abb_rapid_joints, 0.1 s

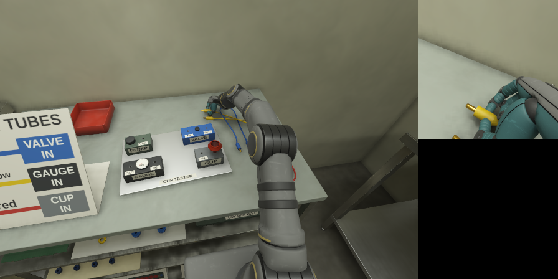R joints 11 52 9 59 34 33 -18, 707 30 9, 8 46 -88, 100 -8 5, 1, tips 14 29 89, 16 49 91, 6 37 56. Torso joints 435. Base. Head -10 46. Camera 20 144 558, 68 -12 -72, -17 -98 0
MoveAbsJ [11.2,52.2,8.9,58.6,33.9,32.9,-17.6], vmax, fine, tool0;
g_MoveTo 1.4;
Set_thumb [13.8,28.8,89.1];
Set_index [15.8,49.0,91.1];
Set_middle [5.7,36.7,56.0];
Set_torso [435.0];
Set_base [0.0,0.0,0.0];
Set_head [-10.1,46.0];

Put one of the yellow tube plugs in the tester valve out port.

MoveAbsJ [5.7,49.2,7.4,62.6,32.8,29.2,-12.8], vmax, fine, tool0;
g_MoveTo 0.0;
Set_thumb [16.7,44.0,81.5];
Set_index [18.6,33.4,81.2];
Set_middle [5.7,36.8,54.4];
Set_head [-10.0,45.9];
